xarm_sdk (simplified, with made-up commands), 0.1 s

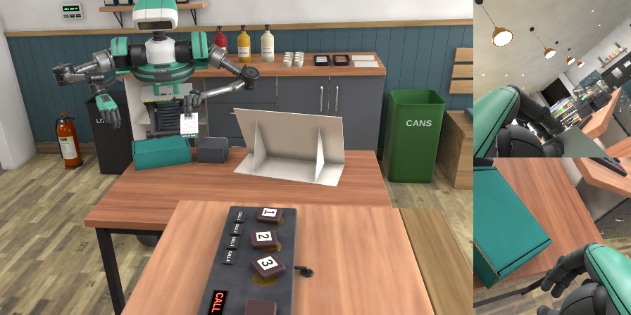R 542 -203 163, 0 0 -100, 87 50 0, 16, tips 15 32 124, 23 62 125, 6 63 125, -10 40 66, -21 39 59. L 571 122 191, 86 -8 -51, -51 6 -86, 0, tips 15 -40 123, 25 -50 125, 6 -51 126, -10 -42 56, -22 -42 51. Base. Camera 2357 170 814, -90 8 -43, 11 99 -5
right.set_servo_cartesian([542.1, -203.2, 162.9, -180.0, -0.1, 119.7])
right.set_gripper_position(138)
right.move_thumb(15.3, 31.9, 124.0)
right.move_index(23.4, 62.2, 125.1)
right.move_middle(5.9, 62.7, 124.8)
right.move_ring(-9.9, 40.0, 66.1)
right.move_little(-21.0, 39.0, 59.4)
left.set_servo_cartesian([570.8, 122.2, 190.5, -120.6, 0.6, -95.8])
left.set_gripper_position(0)
left.move_thumb(14.7, -40.3, 123.2)
left.move_index(24.6, -50.4, 125.3)
left.move_middle(6.4, -51.2, 125.7)
left.move_ring(-9.9, -42.0, 56.0)
left.move_little(-21.9, -42.2, 51.0)
base.move(0.0, 0.0, 0.0)

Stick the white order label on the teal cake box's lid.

right.set_servo_cartesian([542.1, -203.1, 162.9, -180.0, -0.1, 119.7])
right.set_gripper_position(140)
right.move_thumb(15.3, 31.6, 123.9)
right.move_index(23.4, 62.3, 125.1)
right.move_middle(5.8, 62.9, 124.9)
right.move_ring(-9.8, 40.0, 66.2)
right.move_little(-20.7, 39.0, 59.4)
left.set_servo_cartesian([568.9, 98.3, 190.3, -120.6, 0.7, -93.7])
left.move_thumb(16.1, -50.8, 119.5)
left.move_index(22.2, -43.3, 122.5)
left.move_middle(5.6, -43.8, 121.8)
left.move_ring(-10.0, -42.2, 55.9)
left.move_little(-21.5, -42.2, 50.8)
base.move(0.0, -0.1, 0.0)
